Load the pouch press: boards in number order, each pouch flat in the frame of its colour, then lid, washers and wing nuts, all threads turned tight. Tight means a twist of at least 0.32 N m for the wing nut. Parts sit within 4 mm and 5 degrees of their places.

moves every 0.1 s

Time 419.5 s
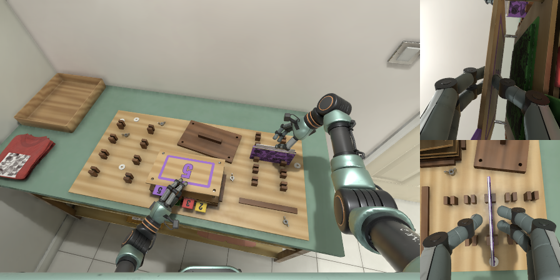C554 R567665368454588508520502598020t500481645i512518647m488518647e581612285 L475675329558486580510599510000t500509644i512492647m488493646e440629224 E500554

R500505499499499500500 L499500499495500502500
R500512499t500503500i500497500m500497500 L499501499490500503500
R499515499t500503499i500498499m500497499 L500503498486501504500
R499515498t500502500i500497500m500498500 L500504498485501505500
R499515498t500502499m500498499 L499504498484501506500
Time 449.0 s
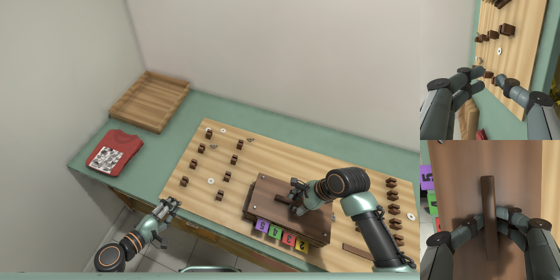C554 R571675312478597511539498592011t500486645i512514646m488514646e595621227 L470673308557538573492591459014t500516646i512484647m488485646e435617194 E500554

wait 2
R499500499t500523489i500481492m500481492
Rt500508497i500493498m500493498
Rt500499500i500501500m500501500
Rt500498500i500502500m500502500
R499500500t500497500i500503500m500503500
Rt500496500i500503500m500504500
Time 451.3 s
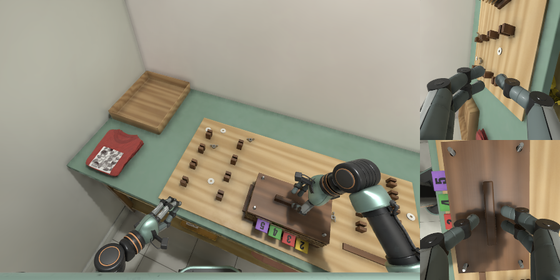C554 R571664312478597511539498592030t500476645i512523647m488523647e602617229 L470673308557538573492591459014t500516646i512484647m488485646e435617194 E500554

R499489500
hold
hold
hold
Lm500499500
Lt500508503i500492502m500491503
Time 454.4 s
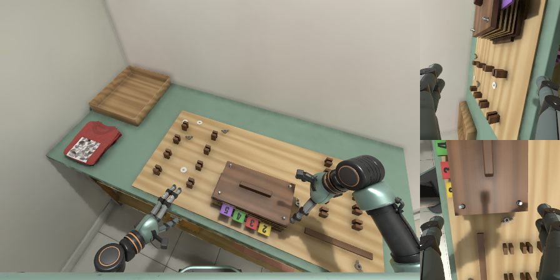C554 R570662312478597511539498592126t500424646i512574647m488574647e600616231 L470673309557538573492591459126t500576645i512426647m488426646e432617196 E500554

B479451500
B482459500
B486469500
B492482500
hold
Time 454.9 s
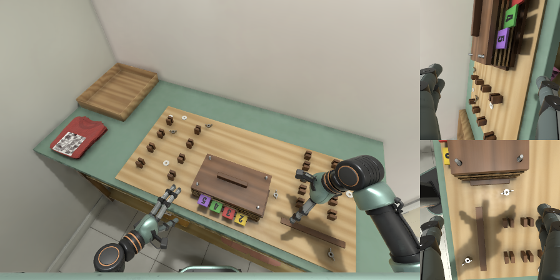C554 R570662312478597512539498592126t500424646i512574647m488574647e601617231 L469673309557538573491591459126t500576645i512426647m488426646e433617195 E500554

hold
hold
hold
hold
hold
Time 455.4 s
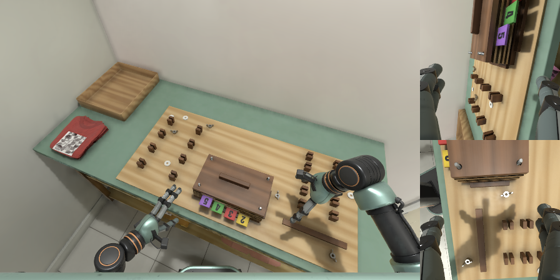C554 R571662312478597511539498592126t500424646i512574647m488574647e604616229 L471673308557538573492591459126t500576645i512426647m488426646e436617194 E500554

hold
hold
hold
R506502502499502499500t500503500i500498500m500497500 Lt500497500i500502500m500503500
R515506503499504499500t500511500i500489500m500489500 Lt500489500i500511500m500511500
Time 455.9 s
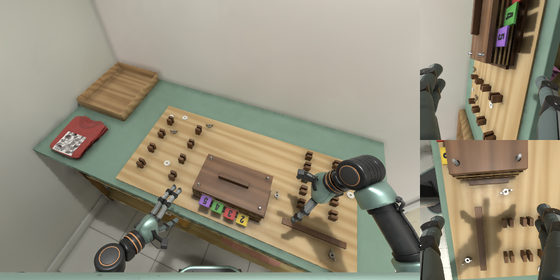C554 R573662312479597511541499591126t500427646i512572647m488572647e605616230 L471673308557538573492591459126t500573646i512428647m488428647e436617194 E500554

R521508504499505498500t500512500i500489500m500489500 Lt500488500i500512500m500512500
R523509504499505498500t500510499i500490499m500490499 Lt500490500i500511500m500511500
R522508505499505498500t500508499i500490499m500490499 Lt500492500i500511500m500511500
R521508505498505498500t500506500i500489500m500489500 Lt500494500i500511500m500511500
R520508504498505498500t500506500i500488500m500488500 Lt500494500i500511500m500511500
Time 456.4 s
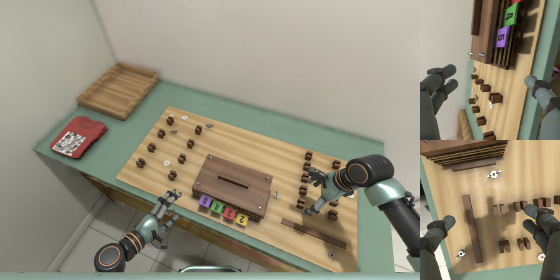C554 R584667315483598510549500587095t500442646i512553647m488554647e610611232 L470673308557538573492591459094t500558646i512447647m488447647e435617194 E500554

R521509504499505498500t500506500i500488499m500488500 Lt500494499i500511499m500511498
R522509505499504498500t500507500i500488494m500489495 Lt500493499i500511495m500512494
R522508505499504498500t500508500i500488489m500488490 Lt500492500i500512490m500512489
R522508505499505498500t500509500i500487486m500487485 Lt500491499i500513485m500513486
R521508504498505498500t500509496i500489490m500489489 Lt500491496i500511489m500511490
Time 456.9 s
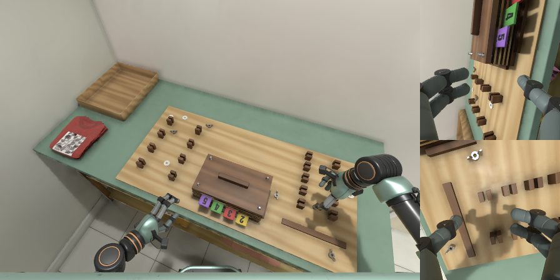C554 R596673318487599509556500583062t500453645i512532634m488533635e614609234 L470673308557538573492591459062t500546645i512467635m488468634e435617194 E500554

R521509504498505498500t500509492i500497494m500497493 Lt500491492i500503494m500503495
R521508504499505498500t500509489i500498498m500497498 Lt500491488i500503498m500502498
R521508504499505498500t500512487i500498499 Lt500488488m500502499
R522508504498505498500t500509495i500498500m500499500 Lt500492495i500502499m500502499
R521509505498505498500t500500503i500496499m500497499 Lt500500504i500504499m500504499
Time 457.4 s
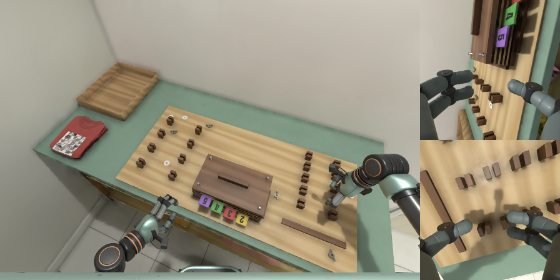C554 R608677320490599506563501577042t500469632i512528631m488529631e614608238 L470673308557538573492591459043t500531632i512471631m488472630e435617194 E500554

R521509505499505498500t500496502i500499500m500499500 Lt500504503i500501500m500501500
R521508504499505498500t500500496 Lt500499496
R521508504499505498500t500503494
R521508505499505497500t500504496i500501500 Lt500496496m500499500
R521508505499505497500t500500499i500499500m500498500 Lt500501500i500501500m500501500
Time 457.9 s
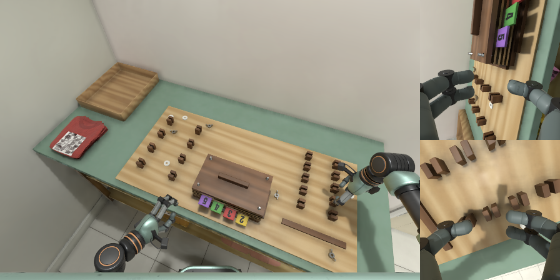C554 R620682323494600505570501571041t500469629i512527630m488528631e613609242 L470673308557538573492591459041t500530630i512472631m488473630e435617194 E500554

R521508504498505498500t500502500i500501500m500500499 Lt500498500i500499500m500499500
R521508504498505498500m500501500
R521508504499505498500m500501500 Li500499500
R520508504499505498500
R521508504499505498500
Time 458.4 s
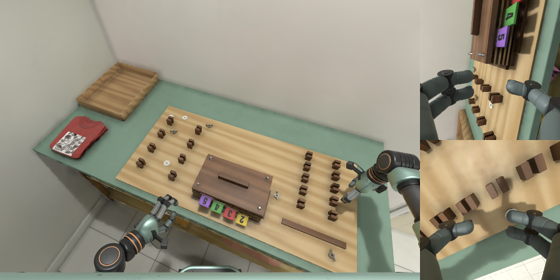C554 R631688325497600502577501564040t500471629i512528630m488528630e612610249 L470673308557538573492591459040t500529630i512472631m488472630e435617194 E500554

R521508505499505498500
R519507504499504498500
R516506503499504498500
R510503502
hold
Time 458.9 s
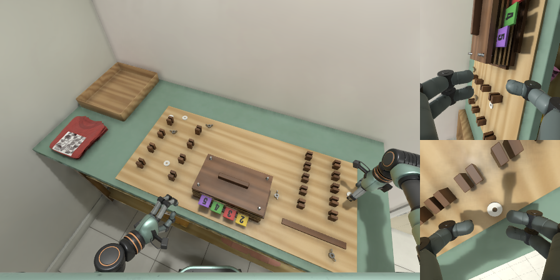C554 R640691327500600500581500559040t500471629i512528630m488528630e610609257 L470673308557538573492591459040t500529630i512472631m488472630e435617194 E500554

R499498499500500499500
hold
hold
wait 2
R500499499
hold
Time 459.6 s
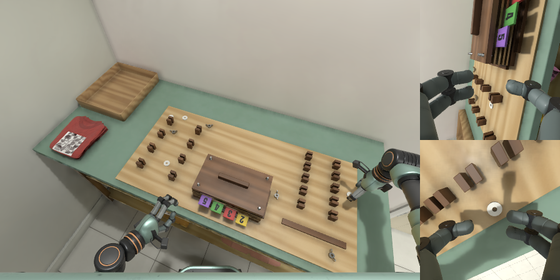C554 R640691327500600500581500559040t500471629i512528630m488528630e610609257 L470673308557538573492591459040t500529630i512472631m488472630e435617194 E500554

R500498500
R500498500
hold
hold
R499505499500504500500
R498511499500507500500
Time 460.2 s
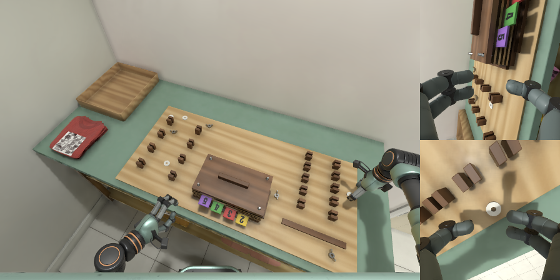C554 R640692327500600500582500557040t500471629i512528630m488528630e610609258 L470673308557538573492591459040t500529630i512472631m488472630e435617194 E500554

R498516500500505500500
R499517500500503500500
R499516499
R499513499
R499507499
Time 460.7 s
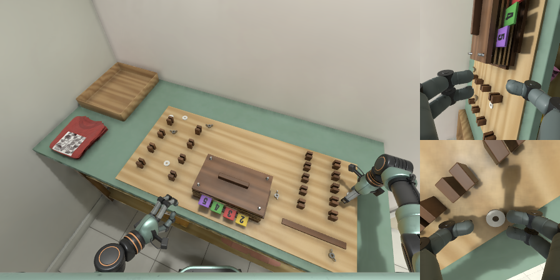C554 R640700327500600500585500553040t500471629i512528630m488528630e606611262 L470673308557538573492591459040t500529630i512472631m488472630e435617194 E500554

R499502499
hold
hold
hold
R499500499
R499501499
